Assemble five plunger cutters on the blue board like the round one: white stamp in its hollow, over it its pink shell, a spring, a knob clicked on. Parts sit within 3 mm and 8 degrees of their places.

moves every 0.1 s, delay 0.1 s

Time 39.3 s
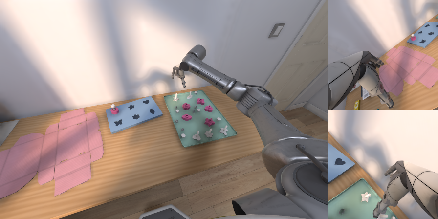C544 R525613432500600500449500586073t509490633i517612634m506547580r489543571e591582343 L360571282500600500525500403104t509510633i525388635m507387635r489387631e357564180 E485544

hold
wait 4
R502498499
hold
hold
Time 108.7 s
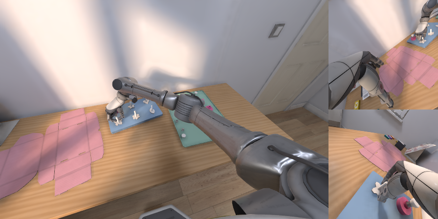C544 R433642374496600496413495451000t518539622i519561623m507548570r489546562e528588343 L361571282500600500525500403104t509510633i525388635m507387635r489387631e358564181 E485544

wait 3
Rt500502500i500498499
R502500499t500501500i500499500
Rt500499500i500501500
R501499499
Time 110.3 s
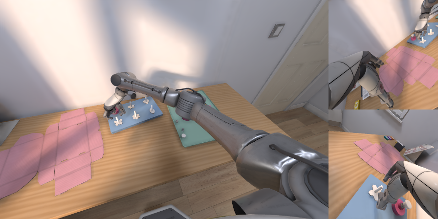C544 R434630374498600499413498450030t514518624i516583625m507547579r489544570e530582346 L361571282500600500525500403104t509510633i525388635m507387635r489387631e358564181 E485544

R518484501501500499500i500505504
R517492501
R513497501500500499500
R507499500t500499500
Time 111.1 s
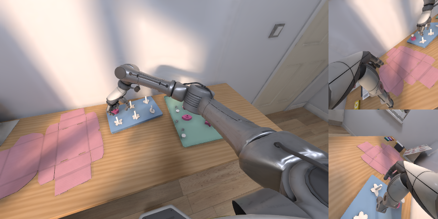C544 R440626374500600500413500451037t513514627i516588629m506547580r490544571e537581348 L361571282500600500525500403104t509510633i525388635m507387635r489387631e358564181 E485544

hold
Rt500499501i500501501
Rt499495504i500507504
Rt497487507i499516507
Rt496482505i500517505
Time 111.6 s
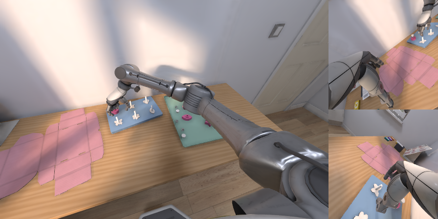C544 R440626374500600500413500451048t512507632i516597634m506547580r490544571e537581348 L361571282500600500525500403104t509510633i525388635m507387635r489387631e358564180 E485544

Rt497484502i501512501
Rt498489499i501508499
Rt499495499
hold
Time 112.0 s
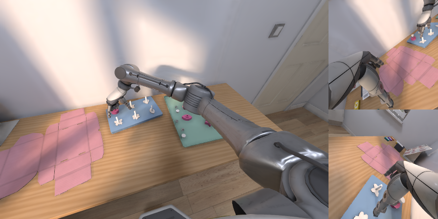C544 R440626374500600500413500451073t509490633i516612634m506547580r490544571e537581348 L361571282500600500525500403104t509510633i525388635m507387635r489387631e358564180 E485544

hold
R511492501500499500500t501503501i500492501
R523486502500497500500t501507501i500489501
R538486504500496501500t502510501i500488501
R548490504500495500500t502510500i500490500
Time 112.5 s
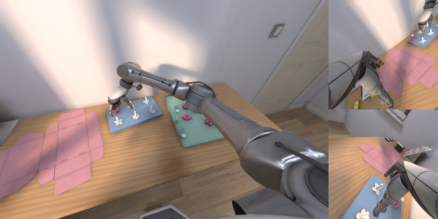C544 R446622375500600500414500448063t509495634i516602635m506547580r490544571e545581349 L361571282500600500525500403104t509510633i525388635m507387635r489387631e358564181 E485544

R558493506500495500500t502509500i500490500e545499504
R564494506500494500500t502509500i500490500e549498502
R568496507499493500500t502510500i500496500e549499499
R569497507499493499500t499500500i500498500e547499496
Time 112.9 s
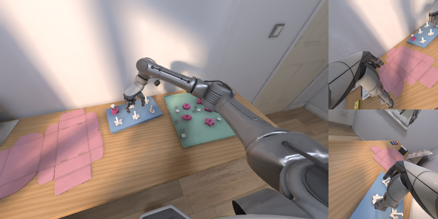C544 R470620377499600501419500442044t511507634i516590636m506547580r490544571e565581350 L361571282500600500525500403104t509510633i525388635m507387635r489387631e357564180 E485544

R569499507499493499500t500504500i500493500m501500498r500500499e545498494
R569500507499493499500t500501500i500498500m500501500r500500501e543497492
R569502507499493499500e541497490
R569504507500493499500t500502500m500500501e539496489
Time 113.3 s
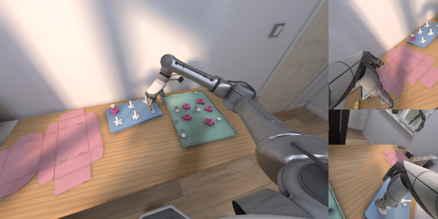C544 R498619380500600500425500434039t512511634i516586636m507547580r490544571e585580346 L360571282500600500525500403104t509510633i525388635m507387635r489387631e357564180 E485544

R568508507500493500500e536497488
R566513506499493500500
R559519506499493499500t500499500i500498500
R550524505499494499500t500504500i500494500m500500498r500500498
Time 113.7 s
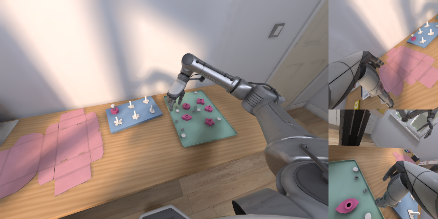C544 R525624383499600500432499427038t512513634i516587635m507547580r490544572e599580340 L360571282500600500525500403104t509510633i525388635m507387635r489387631e357564181 E485544

R535528504500495499500t500501500i500501500m500501500r499500500
R522528502500496499500m500500501
R510523500m500500501r500500501
R504516499
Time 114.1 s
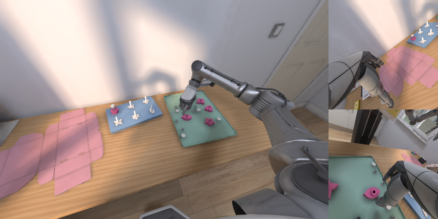C544 R538635384500600499437499423037t513514634i516587636m507547580r489544571e602584337 L360571282500600500525500403104t509510633i525388635m507387635r489387631e357564180 E485544

R502508499
hold
hold
hold
hold
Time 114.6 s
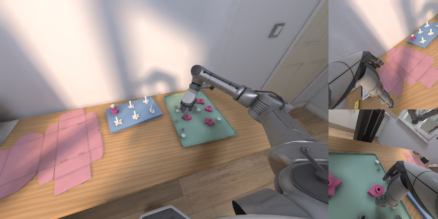C544 R539638384500600500437500423037t512514634i516588635m507547580r489544572e602585337 L360571282500600500525500403104t509510633i525388635m507387635r489387631e357564180 E485544

hold
R500500499
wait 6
R501507500t501502500i500497500
R501515500t501504500i500495500
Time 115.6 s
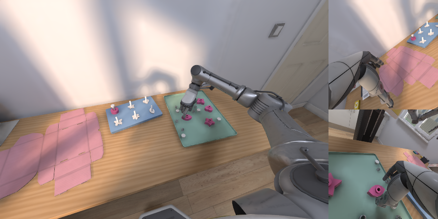C544 R538639384500600500437500423037t512514634i516588635m507547580r489544572e601585337 L360571282500600500525500403104t509510633i525388635m507387635r489387631e357564180 E485544

R501518500i500495500
R501515499i500495500
R501510499t500502500i500495500
R501506499t501502500i500495500
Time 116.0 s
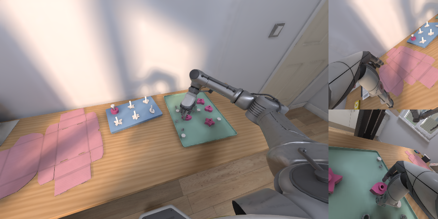C544 R538646384500600499437500423030t513517634i516581636m507547580r489544572e600588336 L360571282500600500525500403104t509510633i525388635m507387635r489387631e357564180 E485544

Rt501503500i500495500
Rt501504500i500495500
Rt501504500i500495500
Rt501505500i500495500
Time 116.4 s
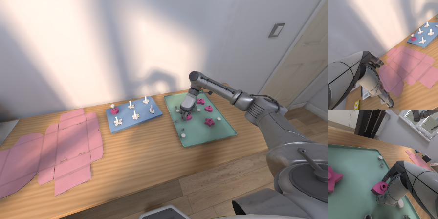C544 R539647385500600499437500423024t514521634i517576636m507547580r489544572e600589336 L360571282500600500525500403104t509510633i525388635m507387635r489387631e357564180 E485544

Rt500502500i500498500
Rt500506499i500494498m500500499r500500498
R500500499t501510498i501489497m500500496r500500497
Rt501512498i502488497r500500497
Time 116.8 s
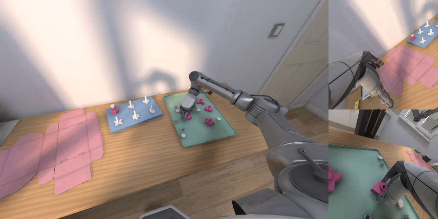C544 R538647385500600500437500423022t514522634i516574635m507547579r489544570e600589336 L360571282500600500525500403104t509510633i525388635m507387635r489387631e357564180 E485544

Rt501513498m500500497r500500497
Rt501512498m500500497r500500497
R501493500500502500500t501512497i501488497m500500497r500500497
R500482500500505500500t501512497m500500497r500500497e506489501
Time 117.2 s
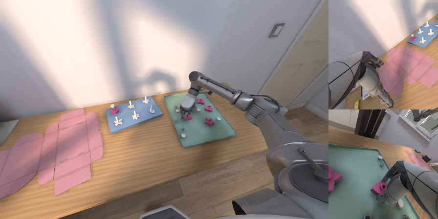C544 R538647384500600499437500423021t514523634i517574635m507547575r489544566e600588336 L360571282500600500525500403104t509510633i525388635m507387635r489387631e357564180 E485544

R497471500500509501500t501512498m500500497r500501497
R492463501500514501500t501512498m500500497r500501497
R483460503500518500500t501512498m500500497r500501497
R473461505500519500500t501512498m500500497
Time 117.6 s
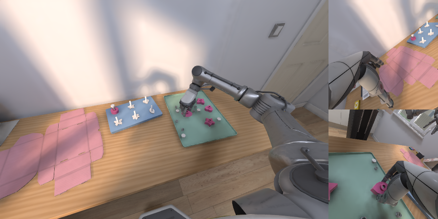C544 R534632386500600500423500436021t514523634i517574635m507547570r489545562e604582337 L360571282500600500525500403104t509510633i525388635m507387635r489387631e357564181 E485544

R464468508500520500500t501512498m500501498r500501498
R456477510500521501500t501512498m500501498
R453486510500521501500t501512498m500501499r500501499
R451493510500521501500t501512498
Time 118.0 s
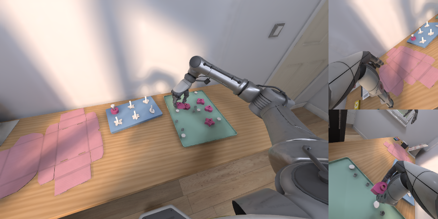C544 R520622389500600499409500458022t514523634i517574635m507548568r489546560e598580340 L360571282500600500525500403104t509510633i525388635m507387635r489387631e357564181 E485544

R450497510500521500500t501512498
R449500511500521500500t501512498
R451503511501520501500t501512498e472504509
R454505510501519501500t500512498
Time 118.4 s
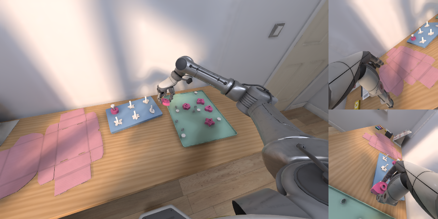C544 R499622394501600498401500487022t514523634i517574635m507548568r489546560e587582345 L360571282500600500525500403104t509510633i525388635m507387635r489387631e357564180 E485544

R461508508501517501500t500512498
R469511506501515500500t500512498
R480513504501510500500t500512498
R490512502t500512498
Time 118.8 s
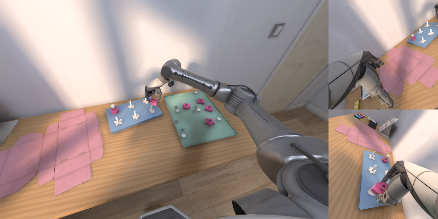C544 R483625397500600498401501510022t514523634i517574635m507548568r489546560e578584347 L360571282500600500525500403104t509510633i525388635m507387635r489387631e357564180 E485544

R498510500t500512498
Rt500512498
Rt500512498
Rt500512498
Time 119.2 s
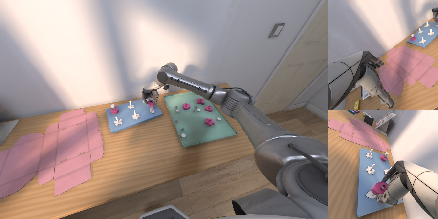C544 R482628398500600498401500512022t514523634i517574635m507548568r489546560e577586346 L360571282500600500525500403104t509510633i525388635m507387635r489387631e357564180 E485544

Rt500512498
Rt500512498
Rt500512498
R501502499t500512498
R501505499500499499500t500512498
R502509499t500512498
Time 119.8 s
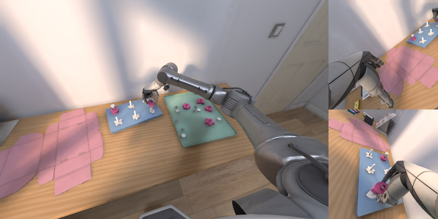C544 R482629398500600498401500512022t514523634i517574635m507548568r489546560e577586346 L360571282500600500525500403104t509510633i525388635m507387635r489387631e357564180 E485544

R502511499t500512498
R502513499t500512498
R501513499t500512498
R501513499t500512498
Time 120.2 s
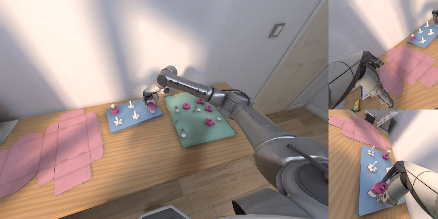C544 R482634398501600498401501511022t514523634i517574635m507548568r489546560e576589345 L360571282500600500525500403104t509510633i525388635m507387635r489387631e357564180 E485544

R501515499t500512498
R501514499t500512498
R501512499t500512498
R501509500t500512498
